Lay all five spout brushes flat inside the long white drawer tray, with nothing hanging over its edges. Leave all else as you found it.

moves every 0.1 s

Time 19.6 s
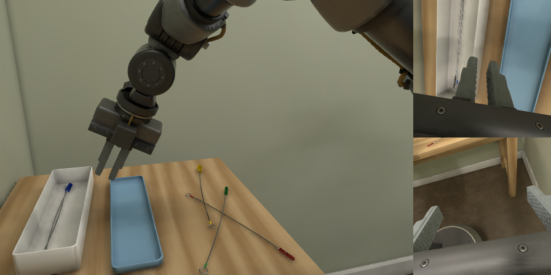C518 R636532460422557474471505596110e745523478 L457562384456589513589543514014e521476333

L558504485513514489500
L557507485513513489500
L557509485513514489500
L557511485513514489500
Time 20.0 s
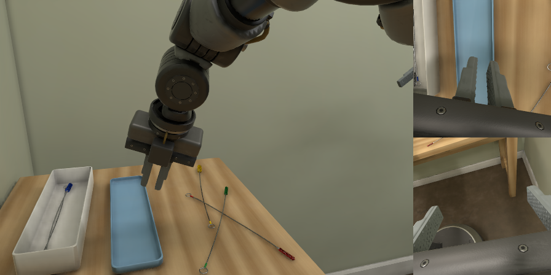C518 R636532460422557474471505596110e745523478 L479564379472589535596529503014e529480307

L556513485513514489500
L554513485513513490500
L550513486512512490500
L542511489510511492500
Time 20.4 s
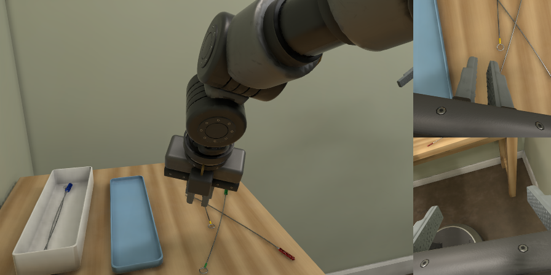C518 R636532460422557474471505596110e745523478 L499569373490584553598517491014e539487289

L533509492508509494500
L519505495505505496500
L508502498
hold
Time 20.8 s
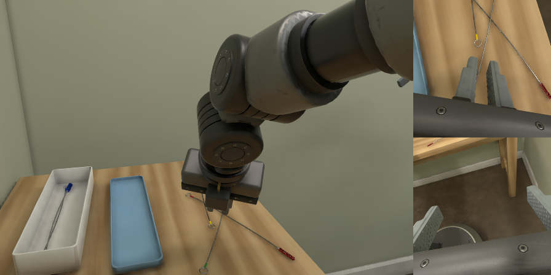C518 R636532460422557474472505596110e745523478 L506571372497581559598514486014e543491283

hold
hold
L500504503495500500500
L500508506489500500500
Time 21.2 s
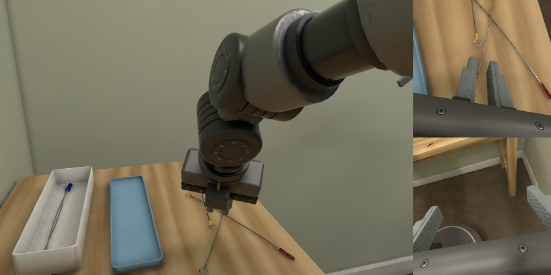C518 R636532460422557474472505596110e745523478 L506572372497583555598513485014e542490284

L500512509483500499500
L500514510480500499500
L500516510479500500500
L499516508479500500500
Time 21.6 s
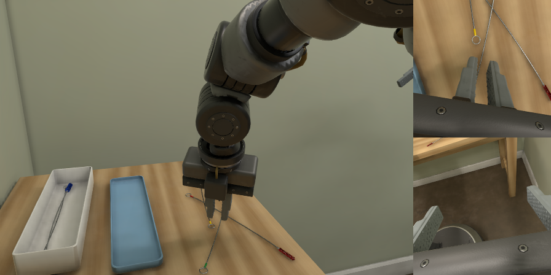C518 R636532461422557474472505596110e745523478 L506577376499594535598508483014e531484300

L499517506479500500500
L500517504480500499500
L501516503482500499500
L501514502485500500500
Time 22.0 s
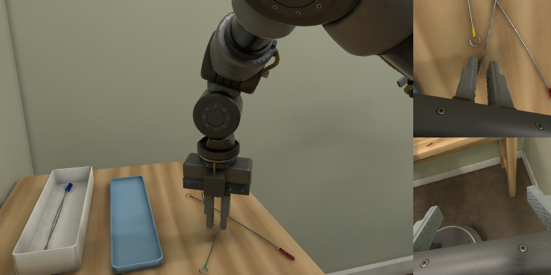C518 R636532461422557474472505596110e745523478 L506584378500600506598501481014e521483319

L500514501491500500500
L500514500495500500500
L500510500
hold
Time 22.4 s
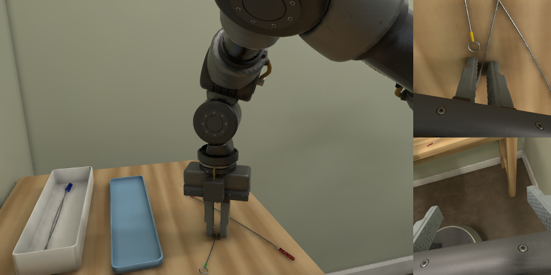C518 R636532460422557474472505596110e745523478 L506588378500600500598500481014e517485327

L500502500500500500497
hold
L500502500500500500497
hold
